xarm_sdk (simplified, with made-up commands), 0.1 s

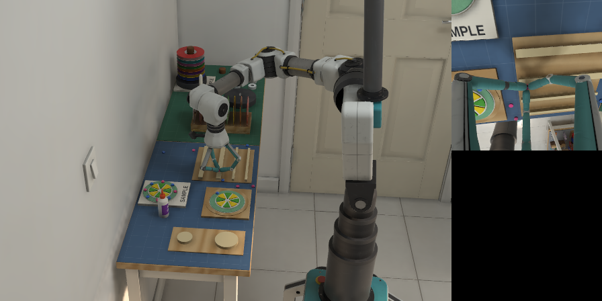R 490 -115 773, -3 -7 -100, -46 -88 7, 5, tips 0 -7 165, 7 6 167, -10 5 167. Base. Camera 109 1666 2099, 16 -81 -56, -98 -20 0
arm.set_servo_cartesian([489.5, -115.4, 772.9, 175.8, -0.5, -27.4])
arm.set_gripper_position(25)
arm.move_thumb(0.0, -6.5, 165.2)
arm.move_index(7.4, 6.0, 167.2)
arm.move_middle(-9.9, 4.6, 167.2)
base.move(0.0, 0.0, 0.0)

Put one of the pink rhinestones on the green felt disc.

arm.set_servo_cartesian([470.3, -82.9, 776.0, 177.4, -0.6, -37.3])
arm.set_gripper_position(101)
arm.move_thumb(0.0, 11.3, 152.5)
arm.move_index(-17.2, -9.8, 146.8)
arm.move_middle(18.0, -8.9, 146.6)
